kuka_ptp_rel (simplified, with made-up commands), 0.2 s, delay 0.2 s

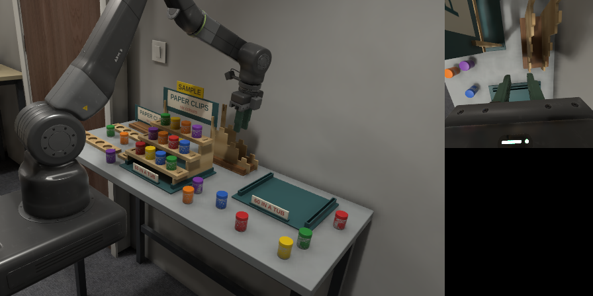R joints 9 42 71 8 66 -103, 610 -120 1000, 3 13 -99, 100 1 3, 30. Torso joints 486. Base. Camera -256 -732 1358, 73 57 -38, 64 -76 9

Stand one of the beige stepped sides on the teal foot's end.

PTP_REL {A1 -1.18, A2 2.18, A3 -0.45, A4 1.27, A5 -1.78, A6 0.18}
